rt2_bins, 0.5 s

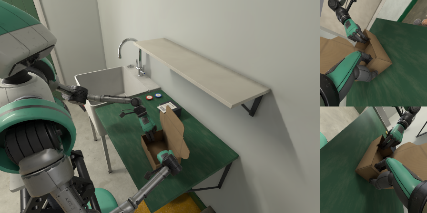R 442 -217 38, 28 1 -96, 16 99 6, 3, tips 14 37 124, 25 55 125, 5 56 125, -10 44 56, -22 42 51. L 474 -5 41, 27 -10 -96, 15 99 -6, 11, tips 15 -40 124, 23 -68 124, 6 -66 124, -10 -44 55, -22 -42 51. Base. Camera 99 -642 807, 45 67 -59, 84 -53 5

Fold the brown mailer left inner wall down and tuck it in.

0 128 128 128 128 128 128 255 128 128 128 128 128 128 128 128 128 128 128 128 128 128 128 128 128 128 128 128 128 219 128 131 127 128 128 128 128 127 128 128 128 127 128 128 128 128 128 128
